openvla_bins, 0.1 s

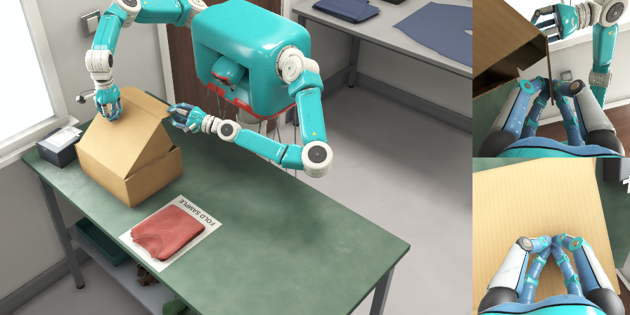R -416 -136 1783, 2 76 65, 14 -65 75, 4, tips 0 -9 123, 10 0 124, 0 8 123, -9 0 123. L -215 -150 1754, -91 -31 26, -15 -33 -93, 0, tips 0 7 122, 8 0 123, 0 -7 122, -8 0 123. Base. Camera 1257, -3 -76 -64

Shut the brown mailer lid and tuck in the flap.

128 128 128 128 128 128 13 128 128 128 128 128 128 128 128 128 128 128 128 128 129 129 126 128 129 0 128 128 128 128 128 128 128 128 128 128 128 128 128 128 128
